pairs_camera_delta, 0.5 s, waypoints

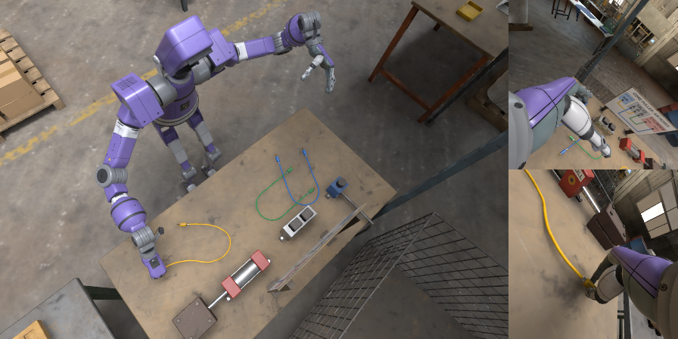R -413 438 1277, -32 56 76, 62 73 -28, 3, tips 16 34 124, 16 59 125, 6 45 63, -10 42 56. L 236 -322 1128, -33 94 6, -91 -30 -29, 96, tips 15 12 123, 21 -106 124, 4 -106 125, -13 -107 122. Base. Camera 1404, 6 -40 -92

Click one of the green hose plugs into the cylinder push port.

R: position x=-59 y=+28 z=+2 rotation rx=-0.2 ry=+0.4 rz=+1.0 grip=-3 thumb thumb_x=+2 thumb_y=+16 thumb_z=-6 index index_x=+3 index_y=-16 index_z=-6 middle middle_x=+0 middle_y=+0 middle_z=+0 ring ring_x=+0 ring_y=+0 ring_z=+0 | L: position x=+0 y=+0 z=+0
